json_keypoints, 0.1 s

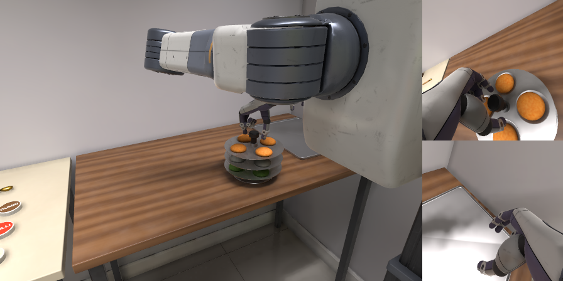R 590 -327 155, 0 0 -100, 17 -99 0, 66, tips 15 6 124, 24 87 126, 6 87 125, -10 40 66, -21 39 59. L 432 11 154, 0 0 -100, -92 -39 0, 36, tips 15 -12 124, 15 -82 125, 6 -44 74, -10 -41 66, -22 -40 59. Base. Camera -208 463 484, 83 -38 -42, -43 -90 -3
{"right": {"points": [589.8, -326.5, 274.8, 583.0, -284.5, 154.7, 597.2, -369.4, 155.0], "thumb": [15.1, 6.2, 124.5], "index": [24.0, 87.2, 125.7], "middle": [6.1, 87.2, 125.3], "ring": [-9.8, 39.8, 66.3], "little": [-21.0, 38.9, 59.5]}, "left": {"points": [431.7, 11.0, 274.1, 406.0, 0.0, 154.1, 457.3, 21.7, 154.0], "thumb": [14.7, -11.8, 123.9], "index": [14.6, -81.5, 125.4], "middle": [6.4, -43.6, 73.8], "ring": [-9.9, -40.5, 66.1], "little": [-21.8, -39.6, 59.1]}, "base": [0.0, 0.0, 0.000]}

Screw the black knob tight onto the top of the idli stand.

{"right": {"points": [589.8, -327.1, 274.7, 583.0, -285.0, 154.5, 597.2, -369.9, 154.8], "thumb": [15.1, 6.0, 124.5], "middle": [6.1, 87.8, 125.4], "ring": [-9.9, 40.2, 65.9], "little": [-21.1, 39.1, 58.7]}, "left": {"points": [431.8, 10.4, 273.8, 409.8, 1.2, 153.8, 453.4, 19.6, 153.7], "thumb": [14.7, -21.8, 123.9], "index": [14.6, -71.5, 125.4], "middle": [6.4, -43.6, 74.0], "ring": [-9.9, -40.6, 65.6], "little": [-21.6, -39.6, 59.1]}}
